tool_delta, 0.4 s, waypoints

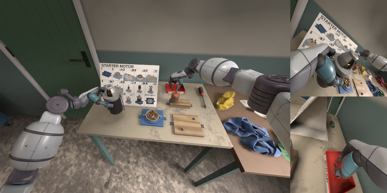R 252 573 730, 1 100 0, -82 1 58, 15, tips 21 33 153, 23 82 155, 9 56 89. L -185 431 440, 95 30 -6, -4 -8 -100, 77, tips 13 -11 153, 32 -106 155, 8 -110 155. Base. Camera 611, 0 69 73, 100 0 0

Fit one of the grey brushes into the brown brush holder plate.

R504492462500500500501t500500500i500500500m499500503 L504502498500500500486t512454492i499524498m500526495 B500500500
